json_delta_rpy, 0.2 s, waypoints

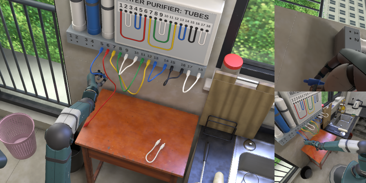R 708 123 302, 86 -33 -38, 47 79 39, 1, tips 15 34 124, 17 58 125, 6 44 70. Base. Camera -333 -455 1649, 59 22 -78, 40 -91 4

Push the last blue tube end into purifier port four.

{"arm": {"grip": 0.00, "thumb": {"thumb_x": 1.8, "thumb_y": 16.9, "thumb_z": -6.5}, "index": {"index_x": 1.9, "index_y": -16.3, "index_z": -6.6}, "middle": {"middle_x": 0.0, "middle_y": 0.0, "middle_z": -3.0}}, "base": {"forward": 0.1, "left": 0.0, "turn_left": 0.0}}
